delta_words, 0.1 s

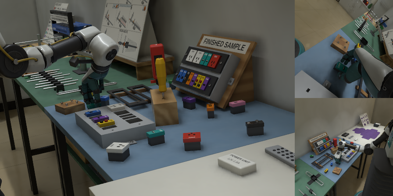R -228 417 1616, 0 100 0, -54 0 84, 33, tips 15 22 124, 24 71 126, 6 71 125, -10 40 66, -21 39 60. Base. Camera 455, -3 25 97, 99 10 0

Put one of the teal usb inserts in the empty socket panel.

R right 0 close 7t500502500i500497500m500499500r500500500l500500500 B500500500
